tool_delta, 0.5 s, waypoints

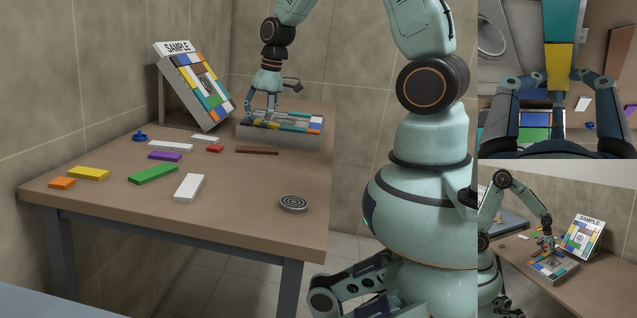R 83 264 1042, -10 99 2, -69 -5 -73, 34, tips 0 -25 147, 24 14 146, -19 12 145. Base. Camera 328, 2 36 93, 100 -6 0

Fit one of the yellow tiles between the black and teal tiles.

R500500500500500500509t500495500i504502500m496502500 B500500500
